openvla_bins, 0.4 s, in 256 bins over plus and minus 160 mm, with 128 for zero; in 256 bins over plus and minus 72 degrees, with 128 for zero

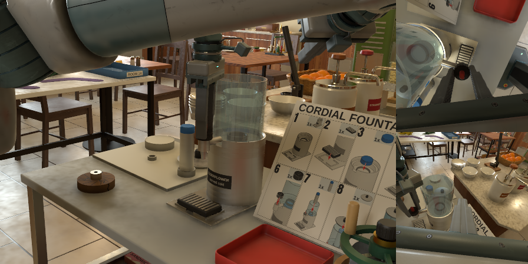R 228 -162 944, -18 23 96, 98 -3 19, 0. L 15 -3 1029, -3 96 28, -33 25 -91, 37. Base. Camera 1290, 3 -96 -28

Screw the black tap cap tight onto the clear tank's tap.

128 128 128 128 128 128 0 129 128 128 129 107 122 97 128 128 128
